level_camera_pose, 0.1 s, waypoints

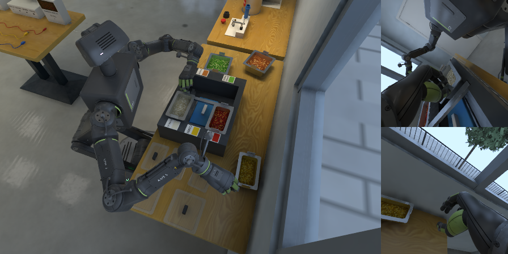R 131 814 268, 26 97 -2, 83 -23 -50, 30, tips 15 24 124, 24 69 125, 6 70 125, -10 40 66, -22 39 60. L -32 901 818, 5 88 -47, 50 39 78, 0, tips 17 -40 125, 23 -55 122, 3 -54 120, -10 -40 66, -22 -39 60. Base. Camera 1065, -1 84 54, 100 1 0
R533704317526597498583477450030t500500500i500500500m500500500r500500500l500500500 L492725455505588453550539578000t500500500i500500500m500500500r500500500l500500500 B500500500

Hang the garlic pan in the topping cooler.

R533704317526596498584476451030t500499500r500501499l501499500 L492730455505587451550540576000t502473488i498515492m502513491l500500499
